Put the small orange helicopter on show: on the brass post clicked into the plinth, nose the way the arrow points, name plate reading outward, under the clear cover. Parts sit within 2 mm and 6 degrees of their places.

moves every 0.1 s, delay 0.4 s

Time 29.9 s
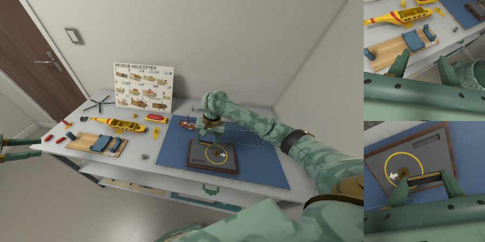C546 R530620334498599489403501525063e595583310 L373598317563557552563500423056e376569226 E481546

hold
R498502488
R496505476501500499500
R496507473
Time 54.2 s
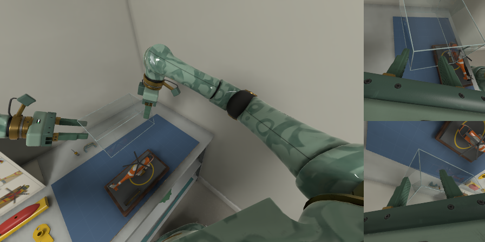C546 R467583349465594499507502400058e551558329 L418585325569558542552500414058e378570231 E481546

R514509453 L530509462500500498500
R517513456e517516497 L532514466
R515515466 L530516476
R511514476 L526515487
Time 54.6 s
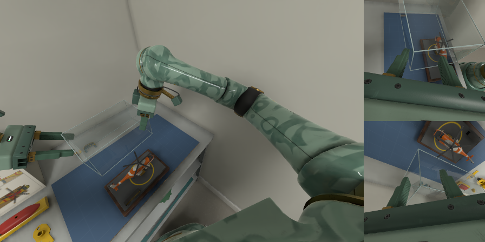C546 R469580331465594500507502400059e556556330 L420581306569558542552501414058e373563212 E481546

R503509485 L518509495
hold
hold
R494499492
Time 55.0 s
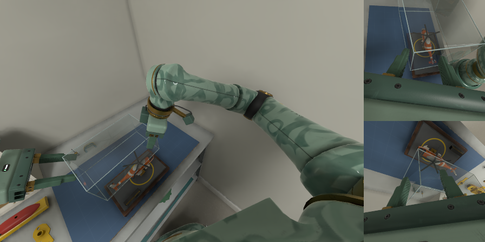C546 R478585317465594499508502400059e563560330 L429587292569558542552500415058e372552199 E481546

R495500492 L509500503
R501504489497501503500 L508504503500502498500
R506510486496503504500 L507509503499504498500
R505518489496502503500 L506517503
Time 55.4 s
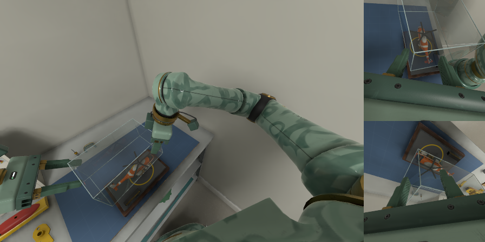C546 R480588315466594499508502400059e566561329 L431589290570558542551500414058e372551198 E481546

R501524493 L505523503500500499500e505522502
R498527495 L504527501
R497528495 L503528501
R497528495e503526487 L503528501
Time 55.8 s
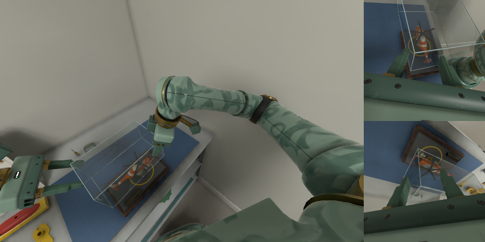C546 R482590313464593499504500400059e568563328 L432591290572558538548498412057e373555199 E481546

R498526496e503525487 L504527502
R498522496 L504523501
R497517495 L503517501
R497509495 L503509501
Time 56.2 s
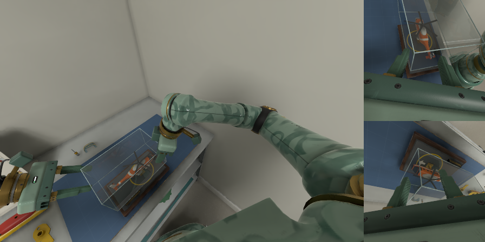C546 R483601312464593498503499400058e571572325 L433602290572558537547498412057e375563200 E481546

hold
hold
hold
R497500498499498502500 L503500504
